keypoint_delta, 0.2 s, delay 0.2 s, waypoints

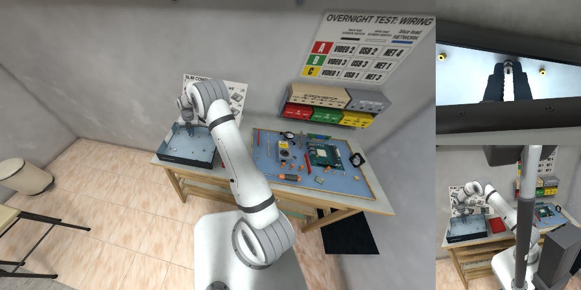R -168 655 649, 0 100 -1, 100 0 5, 11. Base. Camera 1536, 0 76 64, 100 0 0

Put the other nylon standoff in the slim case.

R500505500510499501489499500 B501500500
